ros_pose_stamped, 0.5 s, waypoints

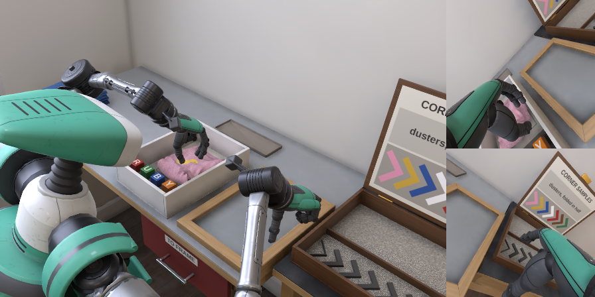R 515 -291 166, 9 1 -100, 99 7 9, 96, tips 15 -12 123, 23 105 124, 6 106 125, -10 40 66, -21 39 60. L 470 54 163, 0 1 -100, -100 3 0, 35, tips 15 -22 125, 24 -72 125, 7 -72 125, -10 -40 66, -21 -39 60. Base. Camera -53 -821 873, 48 67 -56, 82 -57 2
right_pose: {position: {x: 0.5150, y: -0.2915, z: 0.1660}, orientation: {x: 0.683, y: 0.729, z: 0.035, w: 0.032}}
right_gripper: {position: 0.0960}
right_thumb: {thumb_x: 0.0149, thumb_y: -0.0124, thumb_z: 0.1229}
right_index: {index_x: 0.0234, index_y: 0.1055, index_z: 0.1244}
right_middle: {middle_x: 0.0060, middle_y: 0.1064, middle_z: 0.1255}
right_ring: {ring_x: -0.0097, ring_y: 0.0403, ring_z: 0.0663}
right_little: {little_x: -0.0213, little_y: 0.0388, little_z: 0.0597}
left_pose: {position: {x: 0.4702, y: 0.0540, z: 0.1631}, orientation: {x: -0.696, y: 0.718, z: 0.004, w: 0.003}}
left_gripper: {position: 0.0351}
left_thumb: {thumb_x: 0.0149, thumb_y: -0.0215, thumb_z: 0.1246}
left_index: {index_x: 0.0238, index_y: -0.0715, index_z: 0.1253}
left_middle: {middle_x: 0.0066, middle_y: -0.0717, middle_z: 0.1252}
left_ring: {ring_x: -0.0100, ring_y: -0.0400, ring_z: 0.0660}
left_little: {little_x: -0.0212, little_y: -0.0386, little_z: 0.0599}
base: {forward: 0.0000, left: 0.0000, turn_left: 0.000}

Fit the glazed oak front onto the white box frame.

right_pose: {position: {x: 0.5145, y: -0.2887, z: 0.1665}, orientation: {x: 0.679, y: 0.732, z: 0.034, w: 0.033}}
right_thumb: {thumb_x: 0.0146, thumb_y: -0.0122, thumb_z: 0.1237}
right_index: {index_x: 0.0233, index_y: 0.1053, index_z: 0.1243}
right_middle: {middle_x: 0.0061, middle_y: 0.1066, middle_z: 0.1254}
right_ring: {ring_x: -0.0097, ring_y: 0.0396, ring_z: 0.0666}
right_little: {little_x: -0.0209, little_y: 0.0387, little_z: 0.0601}
left_pose: {position: {x: 0.4707, y: 0.0565, z: 0.1637}, orientation: {x: -0.700, y: 0.714, z: 0.008, w: -0.002}}
left_gripper: {position: 0.0364}
left_thumb: {thumb_x: 0.0151, thumb_y: -0.0210, thumb_z: 0.1246}
left_index: {index_x: 0.0237, index_y: -0.0708, index_z: 0.1253}
left_middle: {middle_x: 0.0066, middle_y: -0.0718, middle_z: 0.1251}
left_ring: {ring_x: -0.0101, ring_y: -0.0401, ring_z: 0.0656}
left_little: {little_x: -0.0209, little_y: -0.0386, little_z: 0.0599}
base: {forward: -0.0175, left: -0.0291, turn_left: -0.067}
